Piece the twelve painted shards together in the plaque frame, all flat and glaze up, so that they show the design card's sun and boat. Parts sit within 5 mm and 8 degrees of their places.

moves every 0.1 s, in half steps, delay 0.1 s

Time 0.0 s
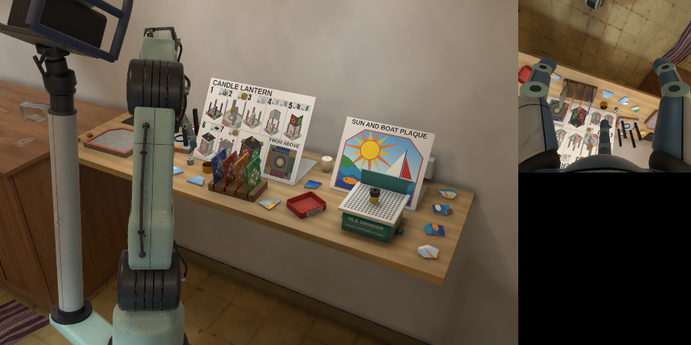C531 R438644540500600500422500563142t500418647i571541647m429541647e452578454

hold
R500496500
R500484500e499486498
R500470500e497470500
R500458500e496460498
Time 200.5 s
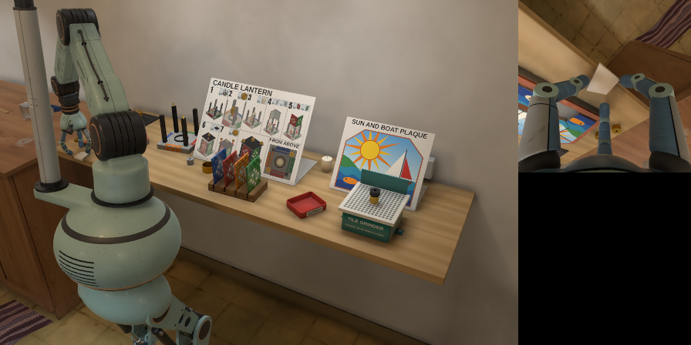C531 R328705641500600500406500534052t500466647i530517647m470517646e368582592

R498484494507562496500
R496490493510568497500
R498494494512572498500
R498496494513570500500
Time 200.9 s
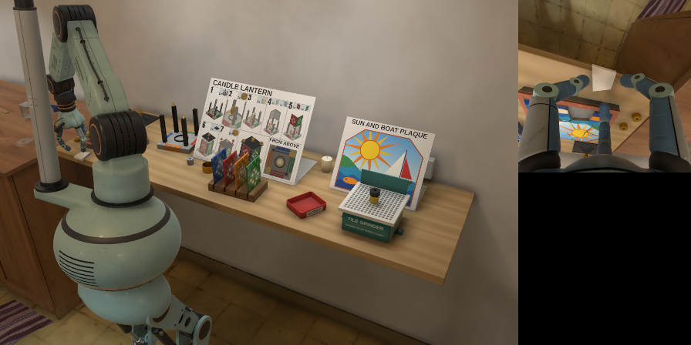C531 R327702640503600506431498572052t500466647i530517647m470517646e368579590

R496498493516564500500
R495498491517560499500
R495500491520554499500
R497500490523550499500
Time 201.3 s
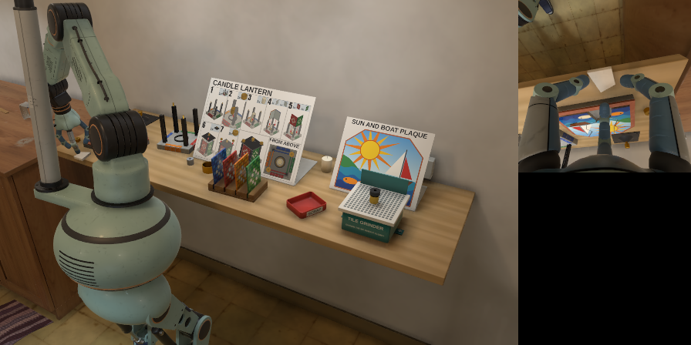C531 R327701639508599515471488595052t500466647i530517647m470517646e366577587

R495500491526546500500
R495500491527544498500
R495502491528540500500
R495502488531538500500
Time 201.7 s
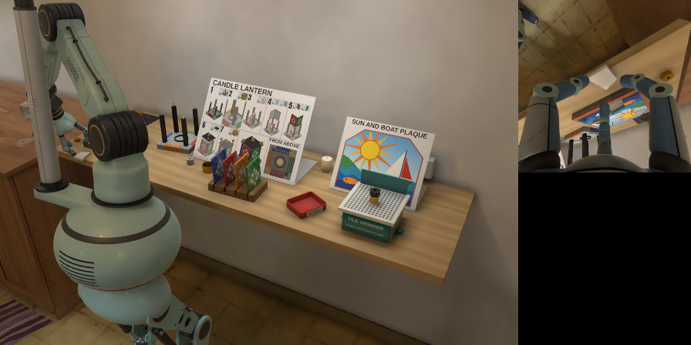C531 R326701637517594529504470595052t500466647i530517647m470517646e361576583

R495502488534534498500
R495504488540532495500
R495506488549528493500
R494514487556524490500
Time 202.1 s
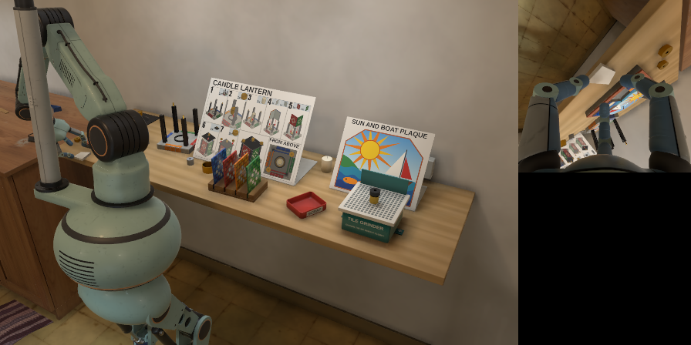C531 R326702635528583548524445580052t500466647i530517647m470517646e354579579

R494520487565518485500
R493526488569512480500
R495530491568506475500
R496528495561502473500
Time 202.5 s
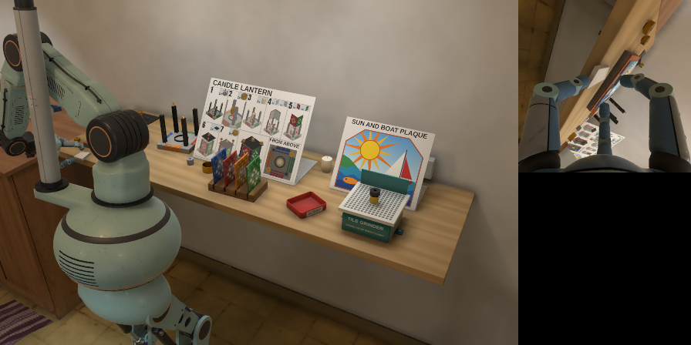C531 R325705634544548576522412543052t500466647i530517647m470517646e338594574

R499528496551500474500
R500526497543500477500
R502520499532502482500
R503516500524500485500
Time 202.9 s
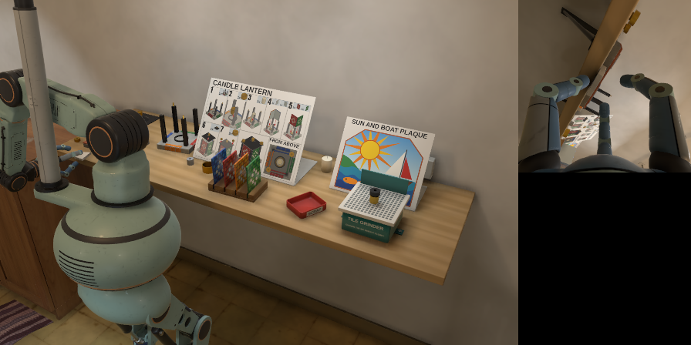C531 R324710634549511586506401509052t500466647i530517647m470517646e326619573

R503510500514500491500
R503506500507500496500
hold
hold
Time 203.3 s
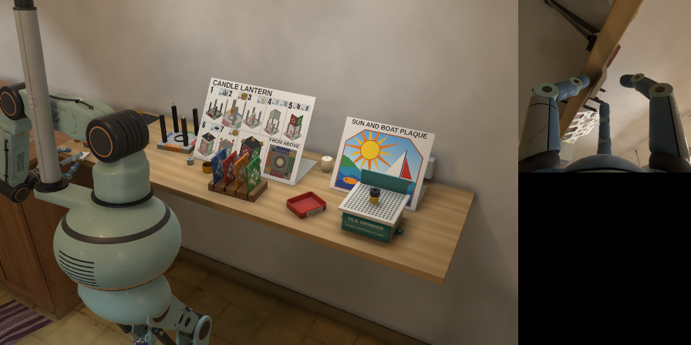C531 R325711634550500587500400500052t500466647i530517647m470517646e325629573

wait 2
R501502502t500505500i496498500m504498500
R504504505
R505506506t500505500i496498500
R507506505t500505500i496498500m504498500
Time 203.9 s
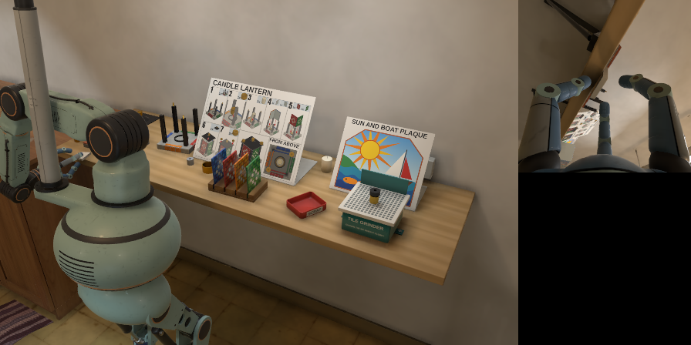C531 R325712634550500587500400500046t500470647i527516647m473516646e325630573

R507504505t500505500i496498500
Rt500505500i496498500m504498500
R501502502t500505500i496498500m504498500
Rt500505500i496497500
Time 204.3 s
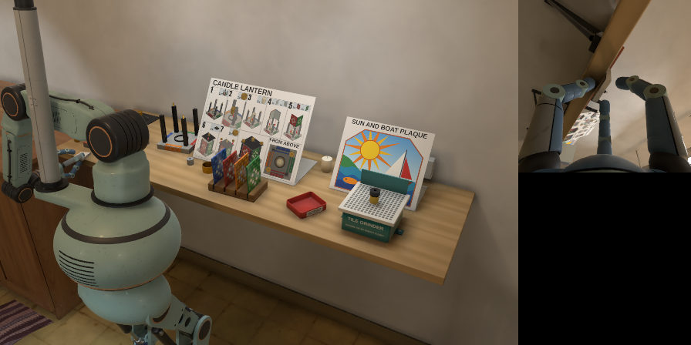C531 R326713635550500587500400500036t500475647i523513647m477514646e326631574

Rt500505500i496497500m504498500
Rt500505500i496497500m503498500
Rt500505500i496498500m503498500
Rt500505500i496498500m504498500
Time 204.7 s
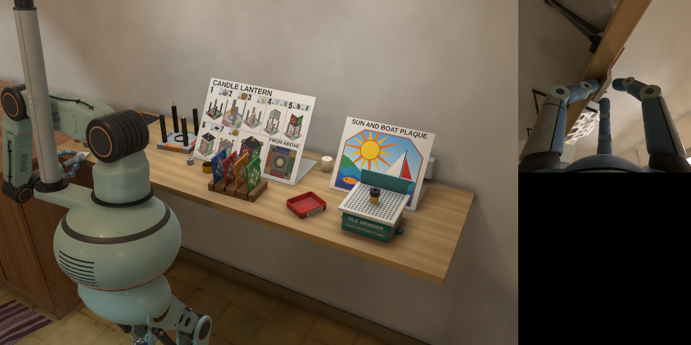C531 R326713635550500587500400500025t500482647i518510647m481511646e326631574

Rt500505500i495498500m504498500
Rt500505500i495498500m504498500
Rt500500499i495497500m504497500
Rt500500499i500499499m504497500
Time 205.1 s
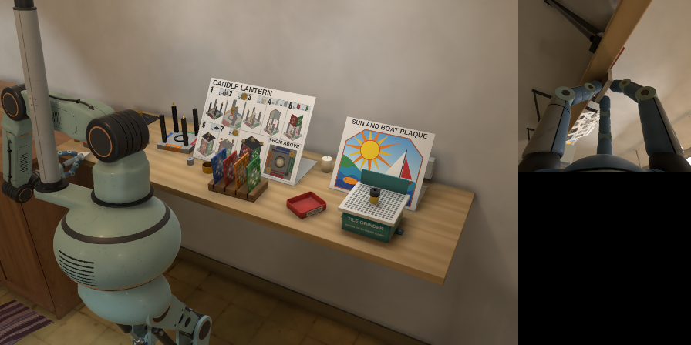C531 R326713635550500587500400500016t500486647i514509647m484510647e326631574

Rm504497500
Rm505497500
Ri501500500m505496499
R500496500m506496499
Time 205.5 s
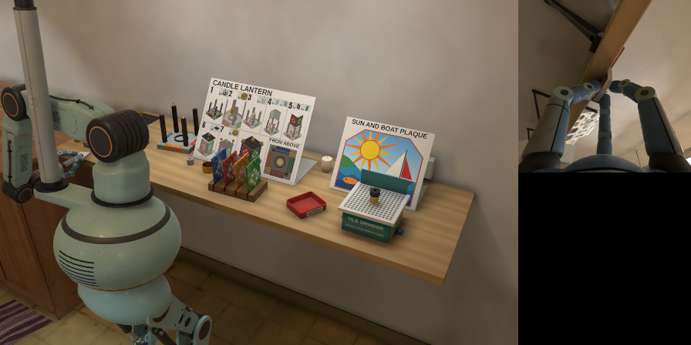C531 R326713635550500587500400500014t500485647i514508646m488508647e326631574

R500494500m502498499
R500492500t500507497i494496497m507495496
R500492500t500512494i488493493m512492491
R500494500t500515493i485491491m516489489
